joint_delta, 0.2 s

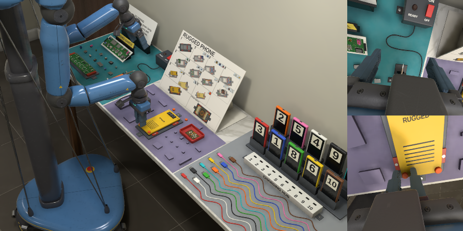R joints -11 -13 108 0 -95 -15, 346 -163 837, 0 0 -100, 45 -90 0, 22. L joints 9 -14 130 0 -96 18, 401 269 967, 34 6 -94, 45 -89 11, 94. Torso joints 768. Base. Camera 189 -1775 2235, 14 75 -65, 98 -18 0

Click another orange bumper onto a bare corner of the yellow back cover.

R506549472500479494500 L500501499500500500500 B500500500
